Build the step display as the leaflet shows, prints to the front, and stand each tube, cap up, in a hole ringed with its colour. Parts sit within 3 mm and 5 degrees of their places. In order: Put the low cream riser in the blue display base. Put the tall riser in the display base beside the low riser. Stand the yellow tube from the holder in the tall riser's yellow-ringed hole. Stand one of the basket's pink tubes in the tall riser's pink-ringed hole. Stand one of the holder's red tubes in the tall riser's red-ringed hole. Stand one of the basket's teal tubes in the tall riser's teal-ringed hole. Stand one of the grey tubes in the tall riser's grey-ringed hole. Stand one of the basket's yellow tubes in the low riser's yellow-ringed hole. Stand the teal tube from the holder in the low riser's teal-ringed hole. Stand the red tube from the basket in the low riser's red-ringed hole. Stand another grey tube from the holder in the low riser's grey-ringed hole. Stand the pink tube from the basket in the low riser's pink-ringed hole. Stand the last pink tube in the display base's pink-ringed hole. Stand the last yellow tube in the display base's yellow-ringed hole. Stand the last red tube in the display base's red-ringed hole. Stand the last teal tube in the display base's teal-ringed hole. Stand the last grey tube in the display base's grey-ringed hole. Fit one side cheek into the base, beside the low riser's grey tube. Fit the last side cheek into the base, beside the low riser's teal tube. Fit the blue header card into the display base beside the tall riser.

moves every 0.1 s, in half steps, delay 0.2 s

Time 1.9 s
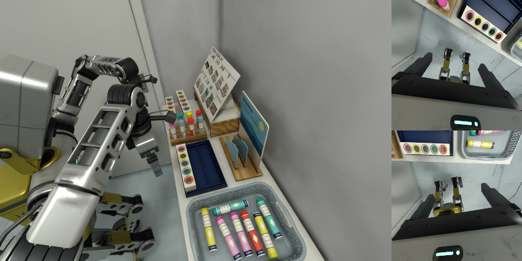C544 R461602328500600500548500412110e444565260 L437615393500600500548500413110e378573432

hold
B505500498
B517500493
B532500487
B545499482
B553499480
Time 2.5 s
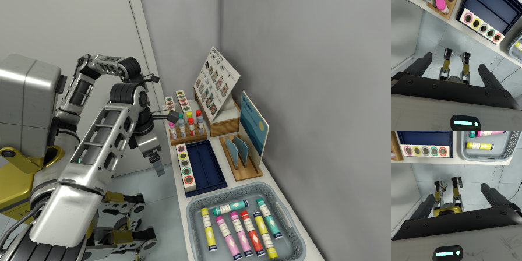C544 R466602329501600500546500411110e449565261 L444614394501600500547500412110e386573435

B555499479
B550499480
B539499484
B525500490
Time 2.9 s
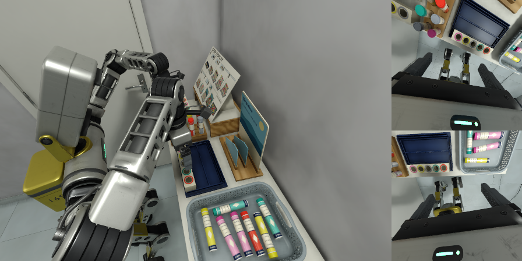C544 R487603333500600500541500409110e465565266 L469615400500600500541500409110e413573443

hold
hold
hold
hold
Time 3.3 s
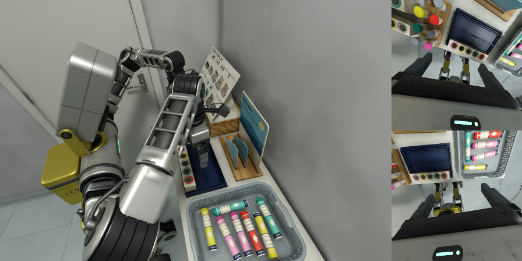C544 R493602334500600500539500408110e470565268 L476615401500600500539500408110e421573445

hold
hold
hold
hold
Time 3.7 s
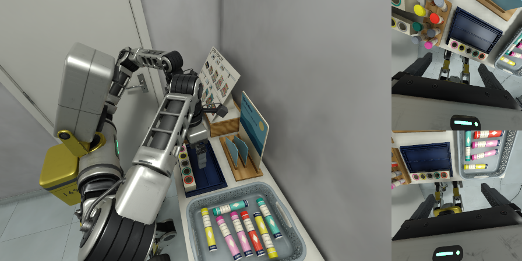C544 R492602334500600500539500408110e470565267 L476615400500600500539500408110e421573445

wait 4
R499502504502502501500
R495504514507504504500
R491506523512508507500
R487508532517512510500
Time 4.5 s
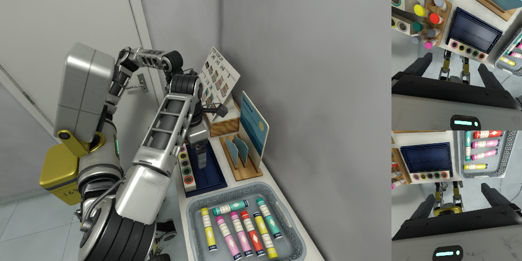C544 R492603334499600502538502408110e470565267 L476615401500600500539500408110e421573445

R483508541522516513500
R481506548525520518500
R477502555529524526500
R473496564534528531500
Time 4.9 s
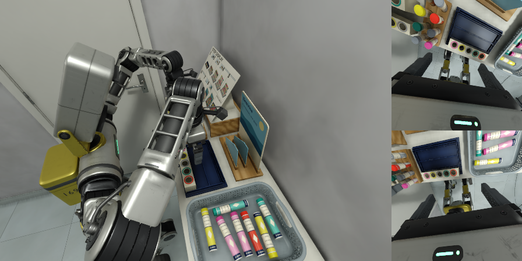C544 R489604342492598516528518406110e472568267 L476615401500600500539500408110e421573445

R472490569536534536500
R472480571535538543500e520530491
R472468571538542552500e522534490
R476456570536546561500e521534486
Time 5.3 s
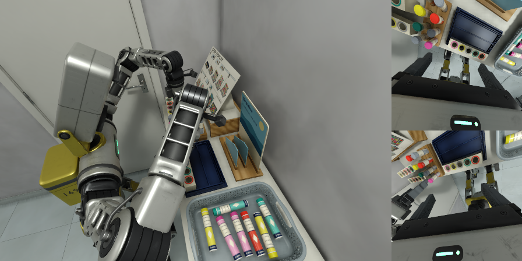C544 R484603356476587543498544410110e476573266 L476615401500600500539500408110e421573445

R486442567536548569500e519536487
R499432562534550578500e519538487
R515424552532552589500e517542484
R531418542530552598500e514542482
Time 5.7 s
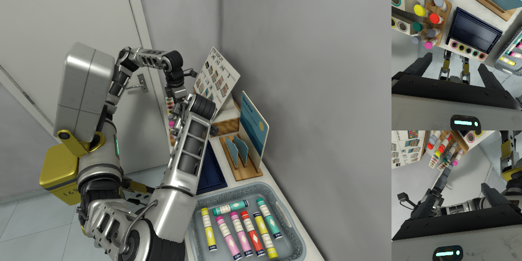C544 R480592371462555574446552434110e480580263 L476615401500600500539500408110e421573445

R548420529528550604500e512542483
R568424518527546609500e510538483
R584434506528544613500e509538485
R594450497527542615500e507536486
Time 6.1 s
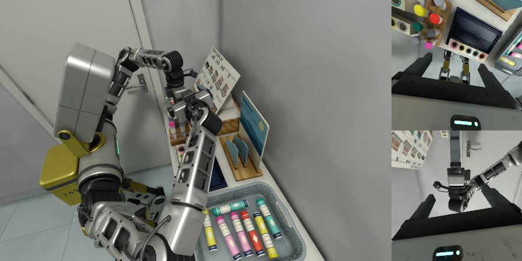C544 R488575380471510595404503471110e483588260 L476615401500600500539500408110e421573445

R600468488525538617500e505532486
R600486481525536617500
R597508476524536614500
R588530474521534610500
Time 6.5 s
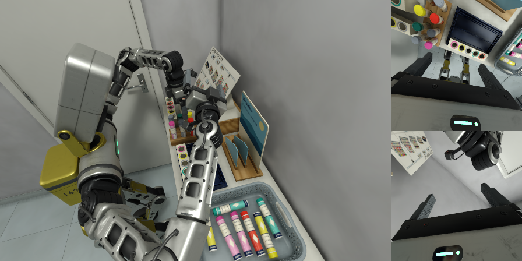C544 R508566378508480598431429491110e484595257 L476615401500600500539500408110e421573445

R577550471519532609500
R563568470517534603500e499506496
R546584468514534598500e500504498
R529594466509536595500
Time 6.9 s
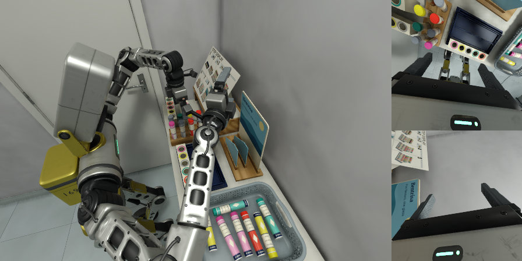C544 R526574372547489588504401485110e484598256 L476615401500600500539500408110e421573445

R514600464506536589500
R497604462502536584500
R483604457497538579500
R471598451493538572500
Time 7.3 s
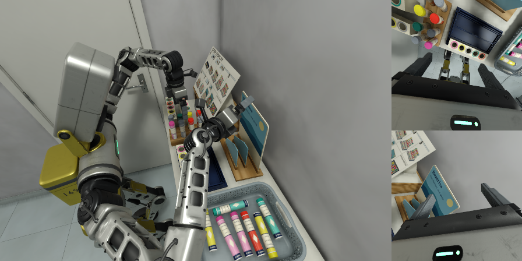C544 R531595365565523572561427469110e484599256 L476615401500600500539500408110e421572445

R463590449491536564500
R456584449487534557500e502506501
R453574450484532551500e505506503
R451562450484530545500e503502503
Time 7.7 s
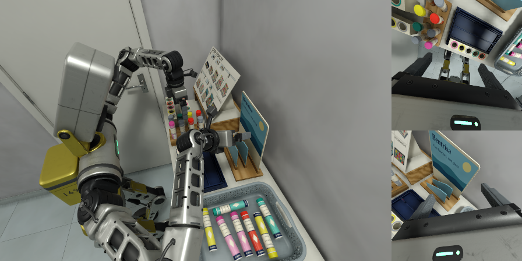C544 R525616354561560553579463451110e484599255 L476615401500600500539500408110e421573445

R453550452484526537500e500500502
R456542455483524531500e502502501
R461534460484520527500
R467526465485516522500
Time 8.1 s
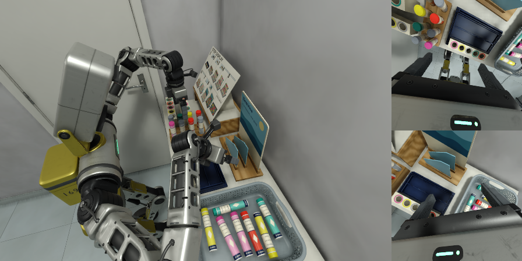C544 R514628343547582533576481437110e484600255 L476615401500600500539500408110e421573445

R472520470488514517500
R478512479490510511500
R486508485494506508500
hold
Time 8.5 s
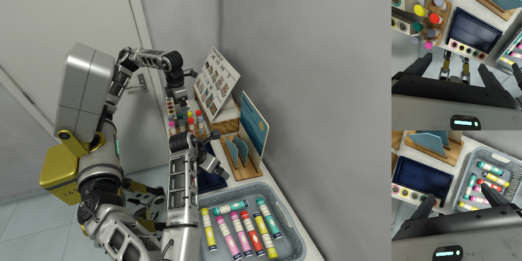C544 R507634336537591519570486430110e484600255 L476615401500600500539500408110e421573445

R500502498
R500500500
hold
hold
hold
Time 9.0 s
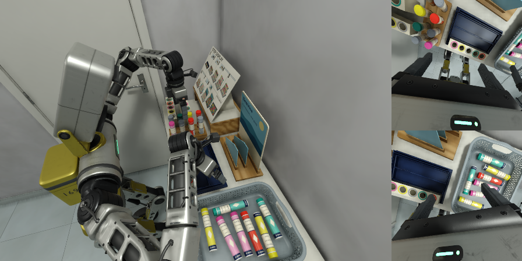C544 R505635335535592517569486429110e484600255 L476615401500600500539500408110e421573445

L501500496498500500500
L500502490492498500500
L499502480485496499500
L501502471479494499500e495502505
L501500461473492500500e495502505
L501496452467488502500e494506510
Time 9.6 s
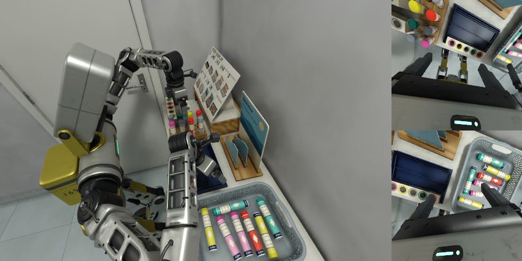C544 R505634335535592517569486429110e484600255 L476615397500600492541493409110e420573446

L503492444459486502500e495510514
L503484439453482503500e494512516
L504472435448478505500e492514516
L508460434444474508500e490514519
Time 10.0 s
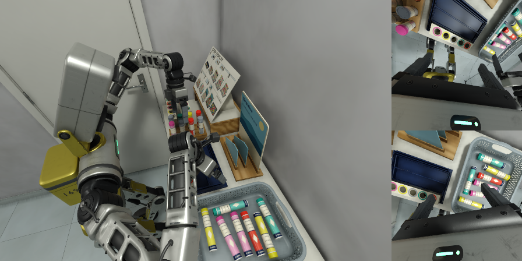C544 R505634335535592517569487429110e484600255 L476614386501594466550470419110e419575449

L513448435439470511500e490516519
L519434442434466516500e489518521
L528422454429460520500e487520524
L537412468426456525500e485520524
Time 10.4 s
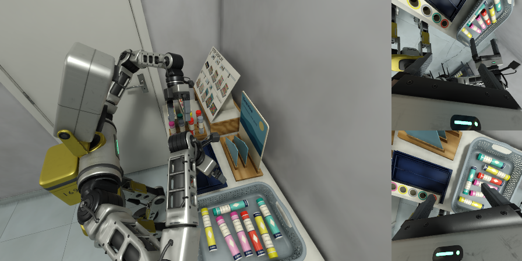C544 R505635335535592517569487429110e484600255 L478604372506571430567445450110e417578453

L546406486423454531500e485522522
L558404510422450536500e483524523
L569408536422448542500e483526525
L577420561419446547500e482526525
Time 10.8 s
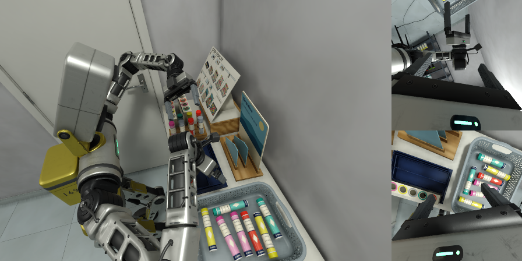C544 R505635335535592517569487429110e484600255 L487585367524528407586450507110e414583458

L583438586418444551500e479526524
L585466609419444557500e479526522
L581494626421444563500
L571526635422444567500
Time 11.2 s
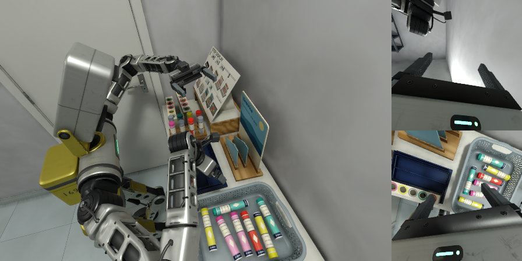C544 R505635335535592517569487429110e484600255 L504569382559489420581504559110e410588462

L558556640424444568500e476528520
L541574650433442562500e474528521
L521584660446440555500e468526520
L499578671452436549500e463520517
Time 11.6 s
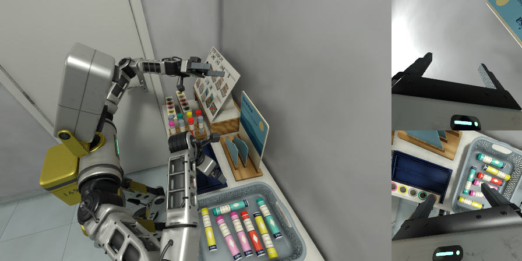C544 R505634335535592517569487429110e484600255 L519577411591493459533572561110e404593467

L479576672454434546500e463518515
L459576665455436542500
L441580651454438540500
L426582632456440540500
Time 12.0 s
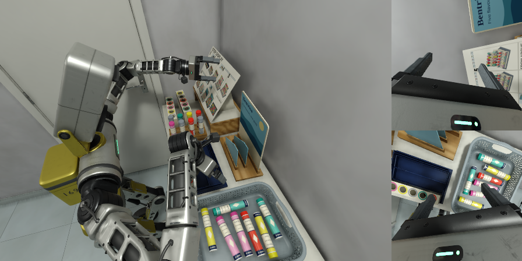C544 R505634335535592517569487429110e484600255 L517594448598522504479592532110e396597471

L416578611460444537500
L410574593464448536500
L406570577465452533500
L406564560466456531500
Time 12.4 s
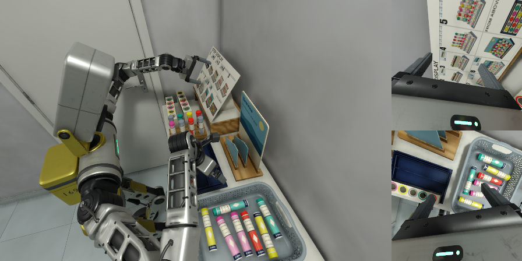C544 R505634335535592517569487429110e484600255 L501612475579553530448584486110e388601472

L407556548470460530500
L412548534474464527500
L419540524477468524500
L428532518481472521500e486514501
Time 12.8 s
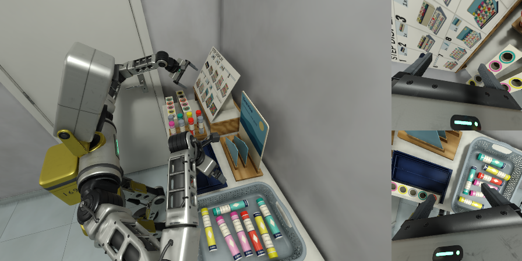C544 R505634335535592517569487429110e484600255 L480625487553577536442563449110e381603473

L437526513484476518500
L449522509485480516500
L458516504489484513500
L469512501492490510500
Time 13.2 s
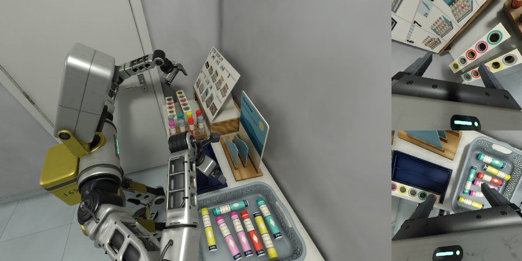C544 R505634335535592517569486429110e484600255 L465632491533588533446546430110e378606473

L482506500496494507500
L492502502
hold
hold
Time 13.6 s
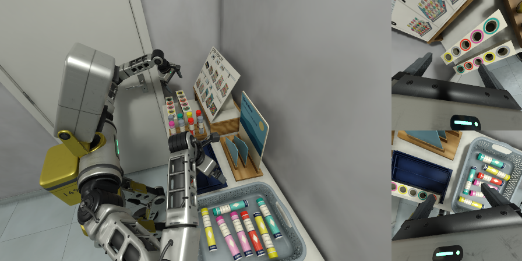C544 R505634335535592517569486429110e484600255 L459634491525592530448539424110e377606474

R506512492498498500460 L496508499500502500460
R516528480492494502460 L491518496499506502460
R529550460474476511460 L482532492494520510465
R539570441453454520464 L475544490490536517500
R544582429441440527500 L470558487485550524500
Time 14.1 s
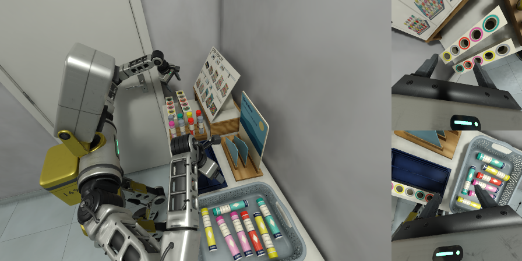C544 R508639332533593514572484433068e484603254 L458637491525593528444537426064e375608474

R549586424435434529500 L466566486484558529500
R553586423433432529500 L464570486483562531500
R555584422433434527500e527512541 L466570488482560529500
R553578425440442523500 L475564490487546522500
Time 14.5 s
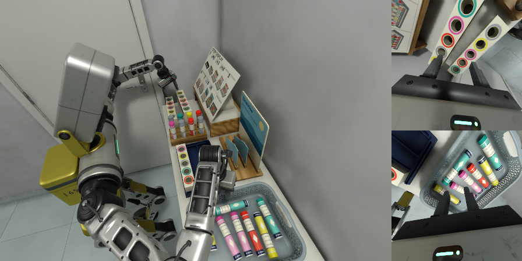C544 R518657316514597481596482480034e489607259 L451650488514598511415517451064e373611474

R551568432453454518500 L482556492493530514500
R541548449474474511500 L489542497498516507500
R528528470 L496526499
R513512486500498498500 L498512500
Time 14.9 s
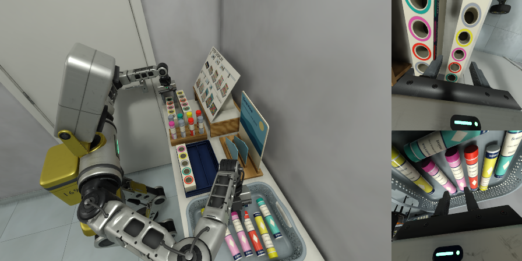C544 R529673300512585449597500522034e492611265 L445663486500600500402500478064e374613474

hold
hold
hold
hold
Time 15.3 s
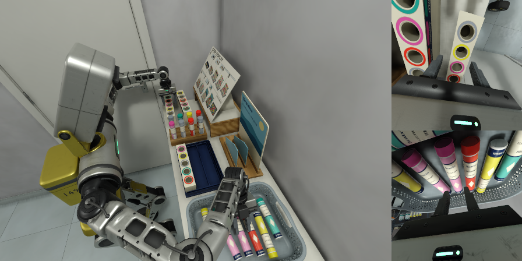C544 R531675298513585448597500524034e492612264 L445666486500600500402500479064e374614474

L498496507
L493494512
L490500517
L490506519
L493506512
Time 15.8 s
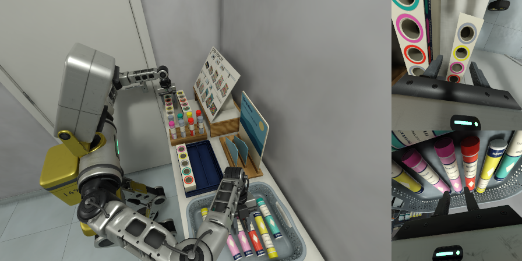C544 R531675298513585448597500524034e492612264 L444665488500600500402500479064e373614474

L497502505
hold
hold
hold
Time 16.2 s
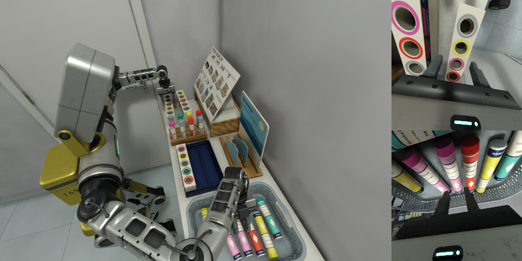C544 R531675298513585448597500524034e492612264 L443666490500600500402500479064e372614474

L496496509
L491494521
L488498526
L487504524
L492504516
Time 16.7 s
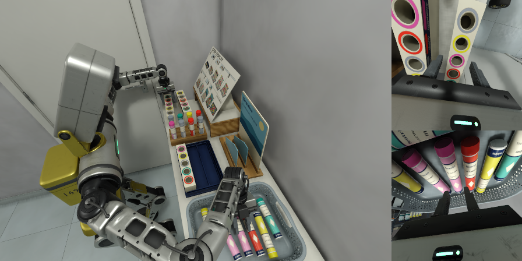C544 R531675298513585448597500524034e492612264 L441665494500600500402500479064e372614474

hold
hold
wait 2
L500516500
L502532500500502500500
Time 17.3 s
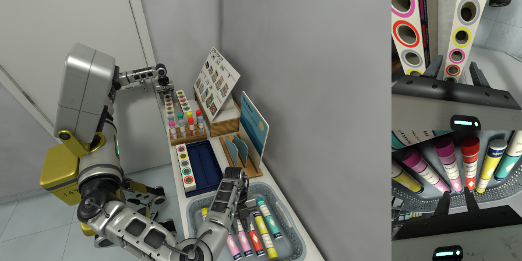C544 R531675298513585448597500524034e492612264 L440666496500600500402500479064e372614474

L500548500e502502500
L500554500e502500500
L500546500
L500532500
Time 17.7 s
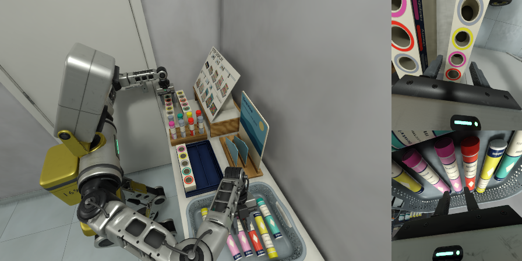C544 R531675298513585448597500524034e492612264 L440674496500600500402500480064e372615474

L500516500
R500500500 L500506500
hold
hold
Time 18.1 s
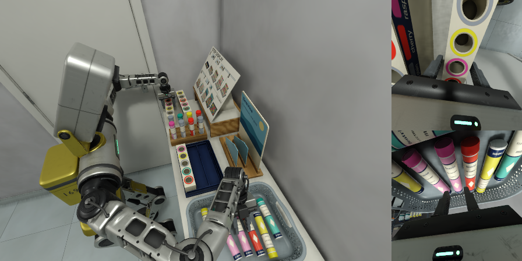C544 R531675298513585448597500524034e492612264 L440680496500600500402500480064e372615474

L500500500500500500460
L500500500500500500460
L500500500500500500460
L500498500500500500490
L500496500500500500490
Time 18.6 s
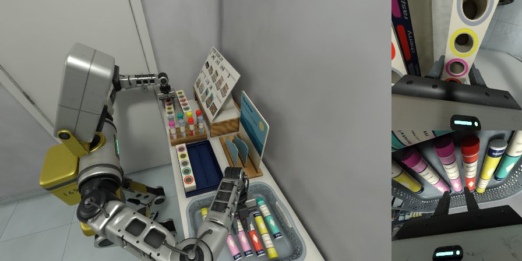C544 R531675298513585448597500524034e492612264 L440680496500600500402500480051e372616474

L500484500500500500490
L501464498
L503432495
L504402491
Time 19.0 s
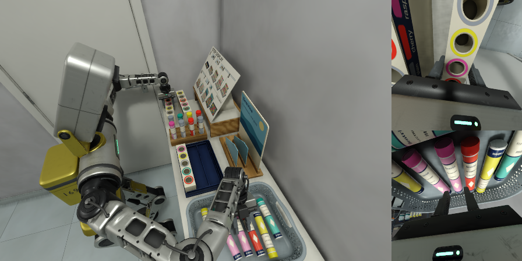C544 R531675298513585448597500524034e492612264 L440677496500600500402500480051e372615474

L507382480
L514374466
L522378447500498500500
L530386431e539458499
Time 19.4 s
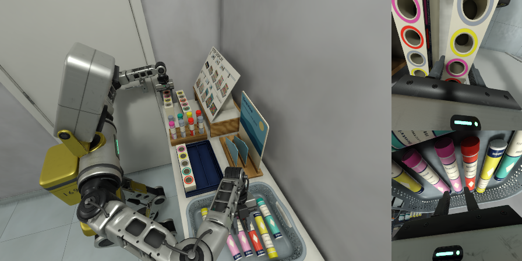C544 R531675298513585448597500524034e492612264 L442655493500600500402500480051e373611474

L537402415
L543418401
L547438389499498502500
L551452382e560452485
